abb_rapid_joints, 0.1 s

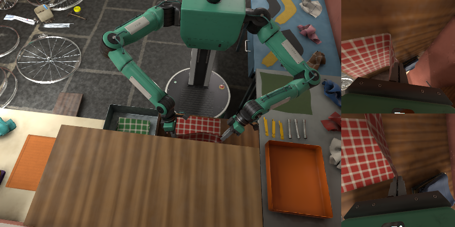R joints 105 33 -120 95 -93 43 -27, 697 -122 136, 38 26 -89, 92 -1 39, 2. L joints 65 46 -71 104 67 -48 136, 674 125 145, 49 -54 -68, 81 0 58, 2. Torso joints 578. Base. Camera 1161 -70 1277, -46 -7 -88, -13 99 -1
T_ROB_R: MoveAbsJ [105.4,32.6,-120.0,94.7,-92.7,43.2,-27.5], vmax, fine, tool0;
T_ROB_R: g_MoveTo 1.9;
T_ROB_L: MoveAbsJ [65.4,46.2,-70.7,104.2,67.0,-48.5,136.3], vmax, fine, tool0;
T_ROB_L: g_MoveTo 1.9;
Set_torso [577.6];
Set_base [0.0,0.0,0.0];

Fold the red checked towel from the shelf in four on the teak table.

T_ROB_R: MoveAbsJ [106.3,33.7,-122.7,99.7,-99.4,40.6,-20.4], vmax, fine, tool0;
T_ROB_R: g_MoveTo 1.0;
T_ROB_L: MoveAbsJ [61.3,48.9,-70.7,109.2,59.3,-43.4,138.0], vmax, fine, tool0;
T_ROB_L: g_MoveTo 0.0;
Set_torso [576.1];
